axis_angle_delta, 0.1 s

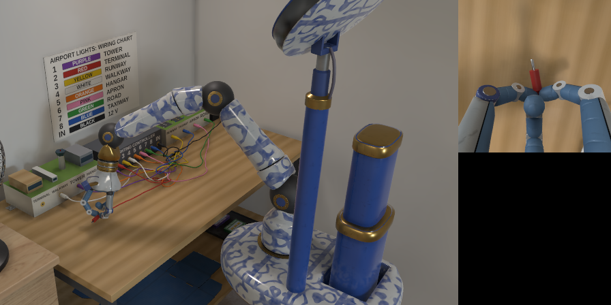R 527 286 30, -5 31 -95, 93 -34 -16, 10, tips 0 -4 131, 11 9 131, 18 -11 95. Base. Camera -516 1185 960, 49 -74 -46, -82 -57 4

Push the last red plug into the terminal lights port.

position: 0.4 0.9 0.1; rotation: 0.68 -0.10 -0.73 0.7; gripper: 0.0; thumb: 0.0 0.4 -0.3; index: -0.2 -0.5 -0.2; middle: 0.0 0.0 0.0
